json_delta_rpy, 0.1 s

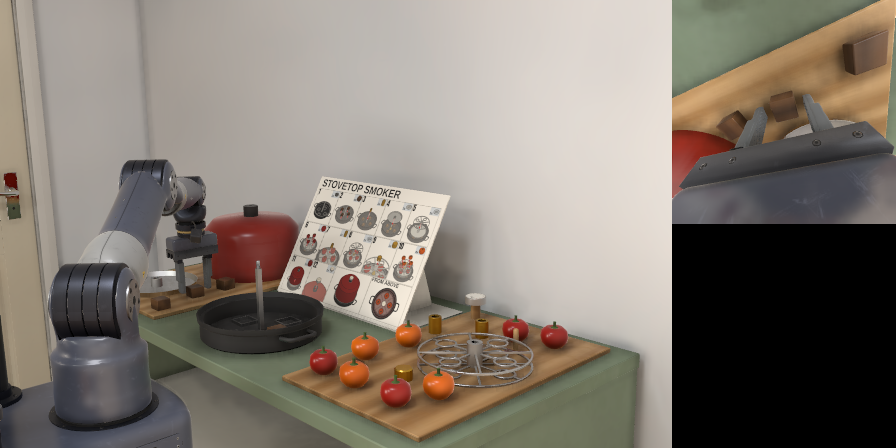R 515 504 36, 1 0 -100, -100 9 -1, 54. Base. Camera -413 -1142 562, 62 75 -20, 77 -64 -3

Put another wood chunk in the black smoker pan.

{}
